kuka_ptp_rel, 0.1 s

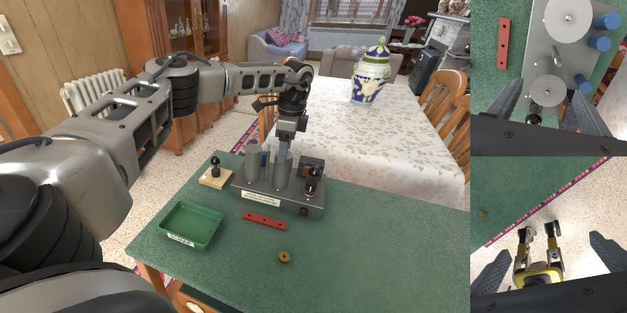R joints 154 32 -120 90 -39 101 -131, 370 -162 1257, 0 0 -100, 0 -100 0, 110. L joints 95 41 -102 58 -82 85 -48, 568 338 950, -1 0 -100, 91 42 -1, 70. Torso joints 410. Base. Head 45 35. Camera 102 63 1301, 57 58 -57, 71 -70 0

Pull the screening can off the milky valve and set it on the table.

R: PTP_REL {A1 -0.02, A2 -0.05, A3 0.00, A4 -0.03, A5 0.00, A6 -0.01, A7 0.00}
L: PTP_REL {A1 -0.95, A2 -0.08, A3 -0.06, A4 -0.23, A5 -0.19, A6 -0.93, A7 -0.13}
